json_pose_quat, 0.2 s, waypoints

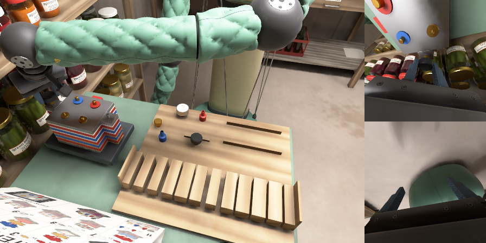R 267 -297 198, -36 34 -87, -87 -46 18, 110. L 790 -372 999, -18 -38 -91, 91 -41 -1, 35. Base. Camera 1115 158 1441, -62 -25 -74, -37 93 -1
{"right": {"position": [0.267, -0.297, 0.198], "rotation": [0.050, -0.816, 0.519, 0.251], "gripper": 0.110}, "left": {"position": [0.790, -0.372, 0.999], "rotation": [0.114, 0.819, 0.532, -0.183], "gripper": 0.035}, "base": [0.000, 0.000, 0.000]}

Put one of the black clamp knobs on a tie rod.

{"right": {"rotation": [0.050, -0.816, 0.519, 0.250]}, "left": {"position": [0.791, -0.374, 0.996], "rotation": [0.082, 0.902, 0.373, -0.200], "gripper": 0.030}}
